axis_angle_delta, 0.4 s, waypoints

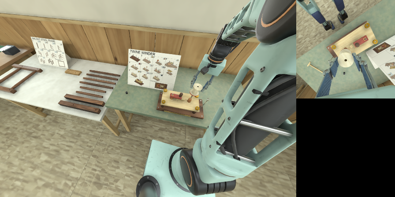R 456 -26 245, 0 0 -100, 25 97 0, 53. Base. Camera -11 155 692, 55 16 -82, 27 -96 0

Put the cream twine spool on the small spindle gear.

position: 0.0 0.0 -4.4; rotation: 0.00 -0.58 0.81 0.1; gripper: 4.4
base: 0.0 0.0 0.0
